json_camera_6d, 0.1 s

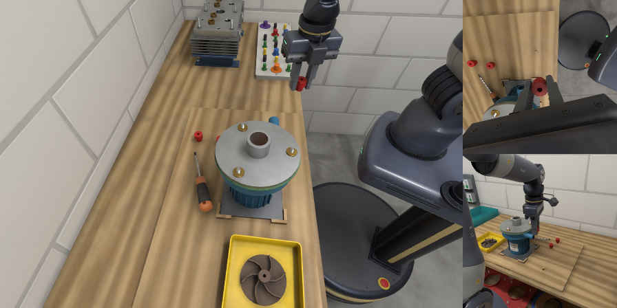R 167 -170 585, 0 61 79, 99 -11 9, 25. Base. Camera 596, 0 -62 -78
{"arm": {"position": [0.167, -0.170, 0.585], "rotation": [-0.142, -0.782, 0.607, 0.990, -0.113, 0.086], "gripper": 0.025}, "base": [0.000, 0.000, 0.000]}

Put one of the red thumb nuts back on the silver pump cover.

{"arm": {"position": [0.158, -0.142, 0.552], "rotation": [-0.525, -0.667, 0.528, 0.851, -0.416, 0.320], "gripper": 0.000}, "base": [0.000, 0.000, 0.000]}
